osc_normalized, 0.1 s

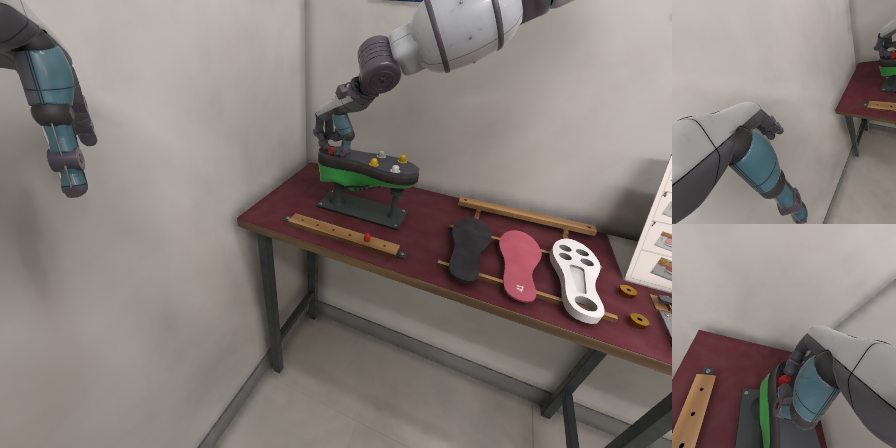R 779 -219 158, -1 -2 -100, 98 18 -2, 6, tips 24 39 134, 26 77 135, 9 53 87. L 537 269 335, 0 0 -100, -100 0 0, 119, tips 21 13 152, 30 -130 154, 6 -130 154. Base. Camera 86 195 497, 69 -43 -58, -50 -86 4

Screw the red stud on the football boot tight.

[0.003, -0.001, 0.001, 0.004, -0.003, 0.148, 0.90, 0.000, 0.000, 0.000, 0.000, 0.000, 0.000, 0.000, 0.000, 0.000, 0.000, 0.000, 0.000, 0.000, 0.000, 0.000, -1.00, 0.000, 0.000, 0.000, 0.000, 0.000, 0.000, 0.000, 0.000, 0.000, 0.000, 0.000, 0.000]
